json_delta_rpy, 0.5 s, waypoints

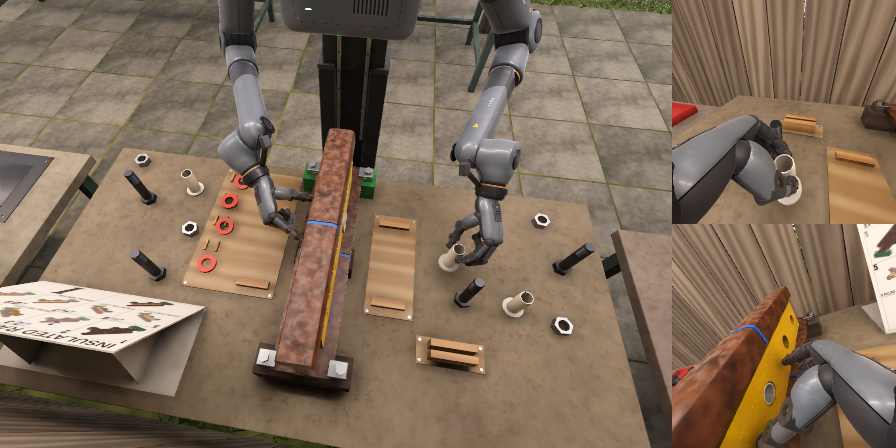R 435 -49 113, 0 87 -50, 99 -6 -11, 67, tips 17 -10 123, 29 103 125, 6 44 75, -13 40 67. L 459 309 98, 30 -46 -83, -84 -54 -1, 23, tips 17 -26 123, 25 -65 125, 6 -67 124, -13 -41 58. Base. Camera 840 87 795, -51 -8 -86, -15 99 0

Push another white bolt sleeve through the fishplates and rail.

{"right": {"thumb": {"thumb_x": -0.7, "thumb_y": -0.2, "thumb_z": -0.4}, "index": {"index_x": 0.1, "index_y": 0.7, "index_z": -0.6}, "middle": {"middle_x": 0.0, "middle_y": 0.0, "middle_z": -0.6}, "ring": {"ring_x": 0.1, "ring_y": -0.6, "ring_z": 0.4}}, "left": {"position": {"x": 12.0, "y": -16.1, "z": 1.8}, "rotation": {"roll": 5.3, "pitch": 1.7, "yaw": -6.1}, "grip": 0.09, "thumb": {"thumb_x": 1.6, "thumb_y": -14.6, "thumb_z": -3.6}, "index": {"index_x": -1.0, "index_y": 7.9, "index_z": -2.1}, "middle": {"middle_x": 0.0, "middle_y": 6.8, "middle_z": -2.1}, "ring": {"ring_x": 0.1, "ring_y": -0.5, "ring_z": -0.8}}}
